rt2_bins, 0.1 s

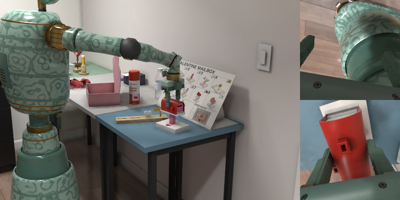R 522 -428 909, 0 -1 -100, 99 11 0, 53. L 138 159 703, 0 0 -100, 0 -100 0, 110. Base. Camera -628 -1951 1484, 53 80 -28, 83 -55 0

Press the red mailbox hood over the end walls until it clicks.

0 128 128 126 128 128 128 155 128 128 128 128 128 128 0 128 128 128
